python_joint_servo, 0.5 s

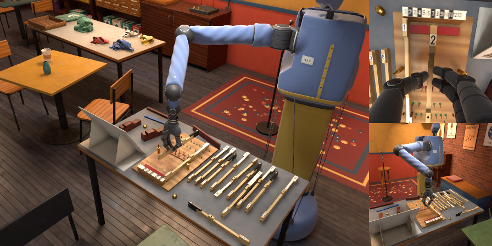R joints 93 69 -118 93 -64 -3 -143, 679 -637 134, 3 -2 -100, -22 -97 2, 6, tips 0 -15 176, 15 13 178, -15 13 178. Torso joints 862. Base. Camera 1999 88 1293, -75 -37 -55, -45 89 2
arm.servo_j([1.622, 1.205, -2.064, 1.628, -1.110, -0.046, -2.500])
arm.gripper.move(0.006)
arm.move_thumb(0.000, -0.015, 0.176)
arm.move_index(0.015, 0.013, 0.178)
arm.move_middle(-0.015, 0.013, 0.178)
torso.move(0.862)
base.move(0.000, 0.000, 0.000)

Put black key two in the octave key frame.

arm.servo_j([1.595, 1.079, -2.068, 1.582, -1.079, -0.055, -2.415])
arm.gripper.move(0.000)
arm.move_thumb(0.000, 0.008, 0.165)
arm.move_index(0.015, -0.004, 0.170)
arm.move_middle(-0.015, -0.007, 0.169)
torso.move(0.861)
